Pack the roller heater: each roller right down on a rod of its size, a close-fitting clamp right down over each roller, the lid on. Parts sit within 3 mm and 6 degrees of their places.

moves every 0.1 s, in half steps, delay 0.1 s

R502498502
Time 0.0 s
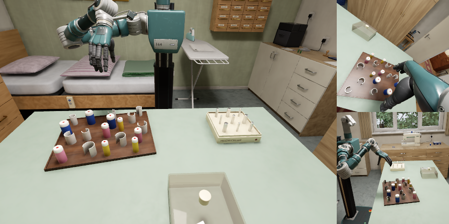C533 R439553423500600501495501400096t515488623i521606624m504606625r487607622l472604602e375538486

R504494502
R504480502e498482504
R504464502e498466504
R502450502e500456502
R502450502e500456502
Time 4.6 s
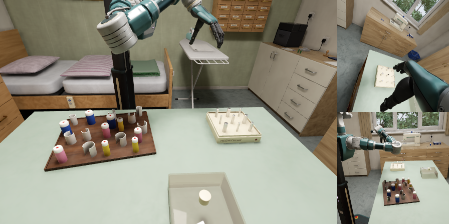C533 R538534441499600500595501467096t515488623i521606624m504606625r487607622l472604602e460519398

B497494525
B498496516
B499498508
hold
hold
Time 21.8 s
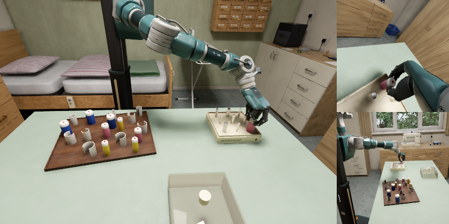C533 R586599392500600499556499417021t515528624i523564626m506563625r490542556l478542551e493522409

hold
Rt501509498i500494498m500497499
Rt500503500i500498500m500499500
Rt500499500i500501500m500501500
Rt500499500i499502500m500501500
Rt500498500i499502500m500502500
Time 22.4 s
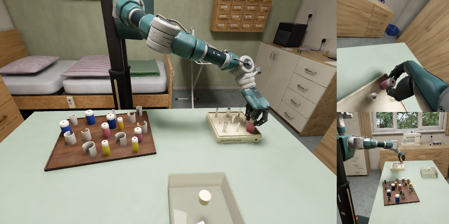C533 R586599392500600499556499417023t515527624i524565626m506564625r490542556l478542551e494522409

Rt500498500i500502500m500503500
Rt500497500i500503500m500503500
Rt500498500i500504500m500503500r500499502l500499501
Rt500499500i500502500r501497503l500500503
Rr500498506l500499503
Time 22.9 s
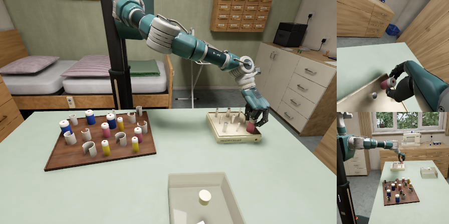C533 R586599392500600499556499417030t515524624i523569626m506568625r490542556l478542551e494522409

R498494502m500501500r500499504l501498506
R494476501r500500503
R484456500r500500502l500500503
R453454492r500500502l500500502
R421466486r500500502
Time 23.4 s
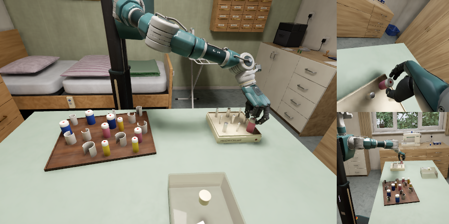C533 R585595392500600499556499417031t515524624i523570626m506570625r490540563l478540558e492520407

R399478482r500500502
R393488483r500500502e406478462
R393496483l501500501
R393498483
R393498483
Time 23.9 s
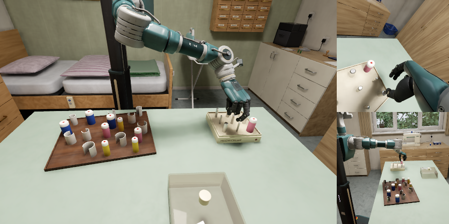C533 R561590387500600499556499417031t515524624i523570626m506570625r490540566l478539559e468515396

R393498483
R394498481
R392500481
R392498481
R391500483
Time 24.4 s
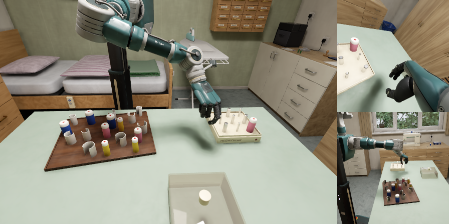C533 R533589382500600499556499417031t515524624i523570626m506570625r490540566l479539560e442510394

R393500483
R393500483
R394498481
R394498481e411474538
R393500483e416474542
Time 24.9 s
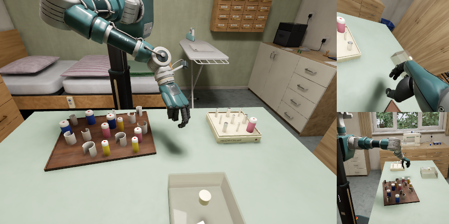C533 R505589376500600499556499417031t515524624i523570626m506570625r490540566l479539560e417502399

R393502483
R391504483
R394504481
R394504481
R396506481
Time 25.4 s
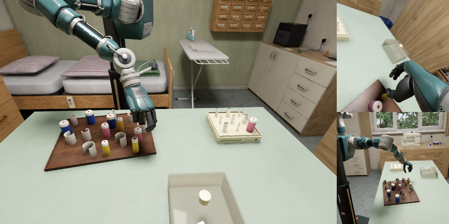C533 R476590371500600499556500417031t515524624i523570626m506570625r490540566l479539560e398494411

R397510481
R401514482
R413518485
R427522487
R449526490
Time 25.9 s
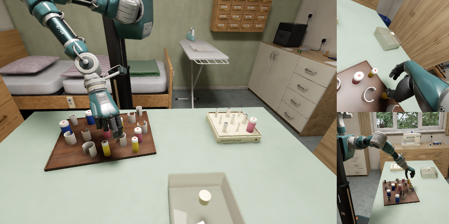C533 R450593366500600499556500417031t515524624i523570626m506570625r490540566l479539560e388487421

R470528494
R488518499
hold
hold
hold
R502500502
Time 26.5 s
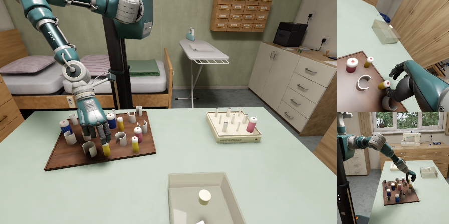C533 R442598364500600500556500417031t515524624i523570626m506570625r490540566l479539560e386490422

R502506502502500502500
R504518500
R504526498
R502528498
R502524502
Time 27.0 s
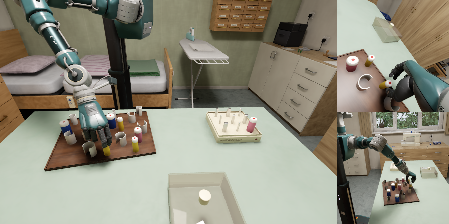C533 R442602364499600501556501417031t515524624i523570626m506570625r490540566l479539560e387492421

R502516502
R502508502
hold
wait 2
Rt500505500i500493499m500496500
hold
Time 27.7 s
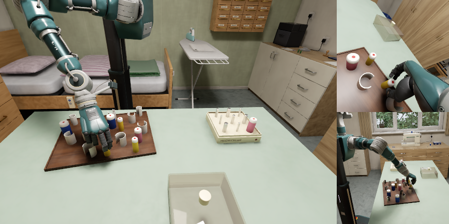C533 R442605364499600500556501417031t515524624i523570626m506570625r490540566l479539560e387496421

Rt500505500i500494500m500496500
Rt500504500i500496500m500495500
Rt500504500
Rt500500499i500499500m500501500
Rt501504498i500497499m500500499r500500499l500500499
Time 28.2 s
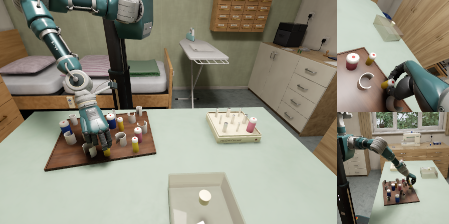C533 R442605364499600500556501417018t515530625i524562626m506563625r490540566l479539560e387496421

Rt501507498i499495499m500498499r500500497l500500497
R502486502
R504464502r500500497l501500497
R513440506t501507498i499494498m500498499r500500497l501501498
R531420510t501508498m500497499l501501498
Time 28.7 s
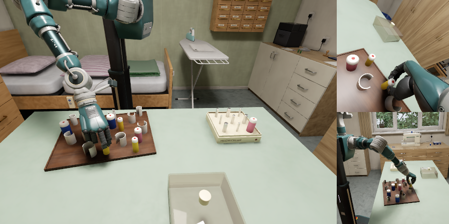C533 R442602364499600500556501417016t515531624i523562626m506562624r490540563l479539557e387493421

R553418514r500500497l500500498
R576430519l500500498e528456489
R594448522t502509498i499494498r500501497l500500498e529482479
R602464522t502510498i499493498l500501498e530504469
R606476523500498500500m500497499r500501498l500501498e533520462
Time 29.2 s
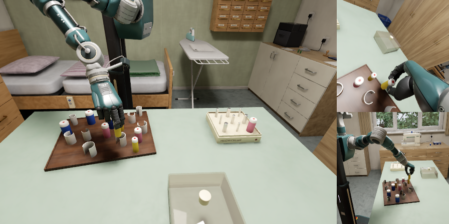C533 R457583367499600500556501417015t515531624i523562625m506562624r490540559l479540553e392480420

R610484523r500501498
R610492525l500501499
R610496525
R610498525r499502499
R610498525
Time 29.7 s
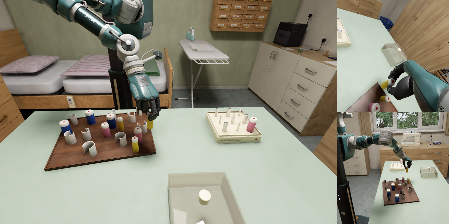C533 R486580373499600500556501417015t515531624i524562626m507562624r490541556l478542551e403488408

R608498523
R608498523
R608498525498500498500
R608498525
R608498525
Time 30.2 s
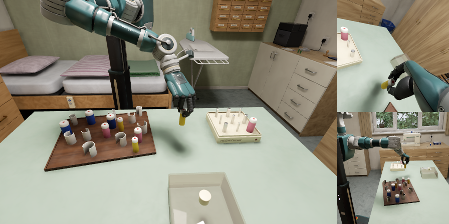C533 R515580379499600500556501417015t515531624i524562626m507562624r490543556l478542551e423501397

R608498525
R608498525
R606498525e601540498
R606496525e602530504
R604496525e601532512
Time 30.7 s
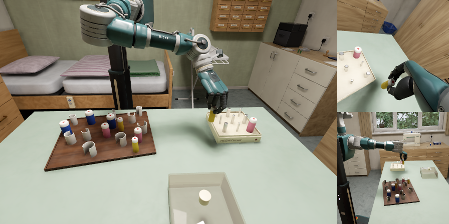C533 R543580385499600500556500417015t515531624i524562626m507562624r490543556l478542551e449515394

R596498524e595530518
R584500522e582524520
R570498519e568512518
R553498514e554510517
R535496510
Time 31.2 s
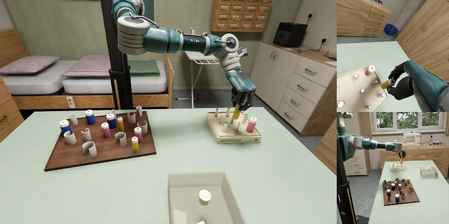C533 R568581391499600500556500417015t515531624i524562626m507562624r490543556l478542551e472521399

hold
hold
R498498502
hold
R500506504
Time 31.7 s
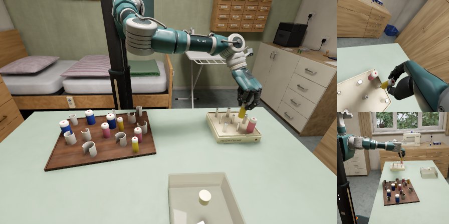C533 R572580391499600499556500417015t515531624i524562626m507562624r490543556l478542551e476521400

R500520504
R500528504
R500528502
R498522502
R498518502
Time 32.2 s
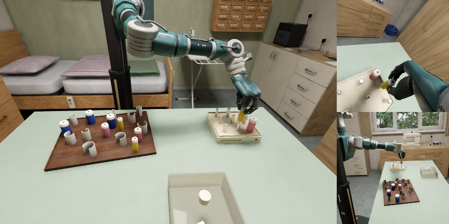C533 R573586392499600499556500417015t515531624i524562626m507562624r490543556l478542551e477524401

R498522504
R498530504
R498536502
R498538502
R498536502
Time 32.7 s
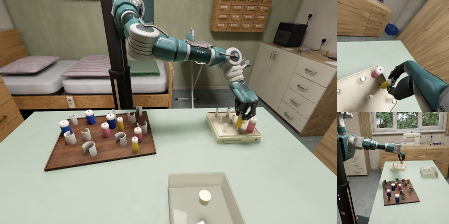C533 R573593392499600499556500417015t515531624i524562626m507562624r490543556l478542551e478526402

R498528504
R498516502
hold
hold
Rt502507498i499495498
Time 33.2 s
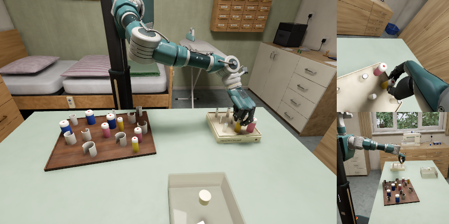C533 R572599392500600499556499417015t515531624i524561625m507561624r490543556l478542551e478529403

Rt501502500i500498500m500499500
Rt500499500i500501500m500501500
Rt500499500i500502500m500502500
Rt500499500i500502500m500503500
Rt500498500i500503500m500503500
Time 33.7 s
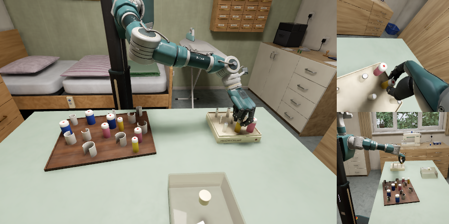C533 R572599391499600499556500417019t515529624i524563625m507563624r490543556l478542551e478529403

R498498504t500498500
hold
R498494504i500502500r500498504l501498503
R494474503m500501501r500499504l500499503
R490456503r500498507l501498505
R492464503m500501501l500499503e488500497
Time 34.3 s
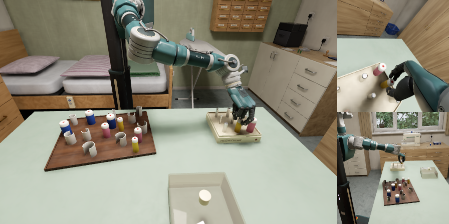C533 R572596392500600499556500417024t515527624i524567626m507566625r490541559l478541554e477529402

R496486503r500500504e493524505
Rr500500502l500500502e495540511
Rr500500502e494546513
Rr500500502e494546515
R498498502500500500500l500500501e496548520
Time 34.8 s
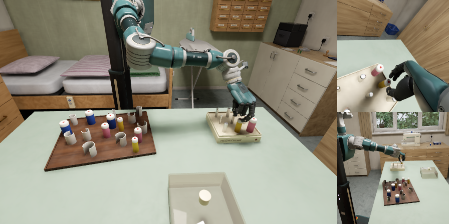C533 R571593392499600499557500418025t515527624i524567626m507567626r490540565l478540558e475534403

R498498502r500500501e497548522
Rl501500501e497550524
Re501550528
Re502550531
R498498502e504548535
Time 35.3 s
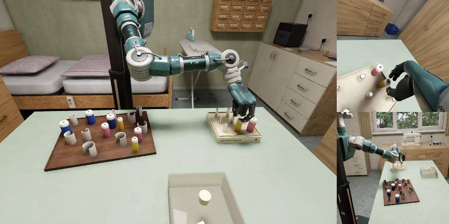C533 R571593392499600500557500418025t515527624i524567626m507567626r490540566l479540559e474547409

Re508550537
Re509548541
R498500502e513548546
R498500502500502500500e514544548
R498500502e518542551
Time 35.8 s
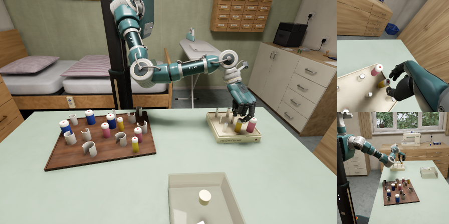C533 R571593392499600500557500418025t515527624i524567626m507567626r490540566l479540559e475559419

Re522538553
R498498502e523536557
R496498502t500499500i500501500m500501500e523532557
R465490508498498500500t500493500i500507500m500507500e490530535
R426480513498494500500t500491500i500509500m500509500
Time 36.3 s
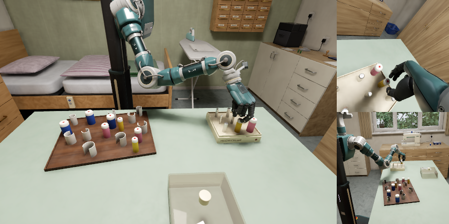C533 R570593392500600500557500418026t515527624i524568626m507567626r490540566l479540559e480569433

R396480513498492500500
R387486515500492500500
R387494516502492502500
R389498519502492502500
R389498519500490500500
